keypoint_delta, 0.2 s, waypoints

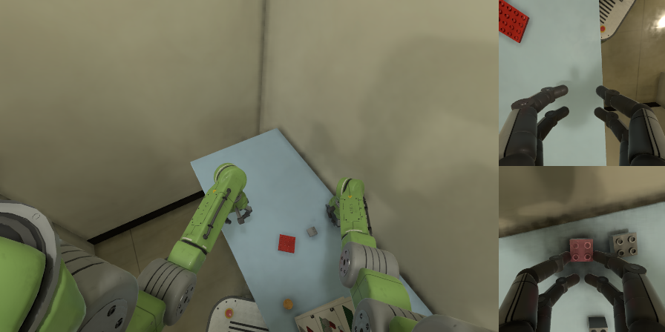R 364 906 379, 12 99 4, 30 0 -95, 27, tips 18 -21 147, 18 22 147, -18 11 144, -18 -11 145. L -55 797 343, 0 100 0, -94 0 -34, 40, tips 19 28 146, 18 -28 146, -18 -27 146, -18 28 146. Base. Camera 924, 0 81 58, 100 0 0

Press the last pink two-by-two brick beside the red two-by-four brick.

R500500500505500486496500514t500505499i500492498m500502501r500498501 L500500500t500500500i500499500m500500500r500500500 B500500500
